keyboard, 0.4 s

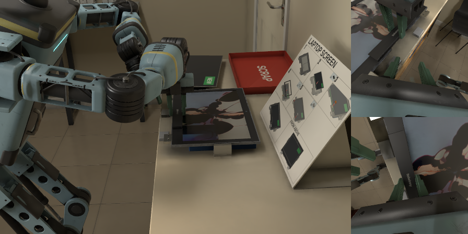R -26 606 1242, 0 100 1, 100 0 -1, 30. L -115 605 1311, 33 70 -63, -92 9 -38, 50. Base. Camera 657, -2 45 89, 100 5 0

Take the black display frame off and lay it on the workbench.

R> r29 s9 x30 L> x34
